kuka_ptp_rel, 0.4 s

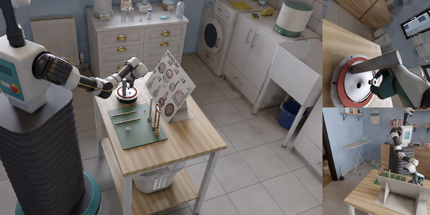R joints 41 7 56 45 -85 -104, 601 -184 72, 34 3 -94, -7 100 1, 8, tips 15 31 124, 15 62 125, 7 45 63, -10 43 56, -22 42 51. Torso joints 428. Base. Camera -731 -965 1233, 70 28 -65, 44 -89 9

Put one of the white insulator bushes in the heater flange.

PTP_REL {A1 0.14, A2 -0.03, A3 -1.26, A4 0.05, A5 0.80, A6 -0.79}
GRIP(0.0)
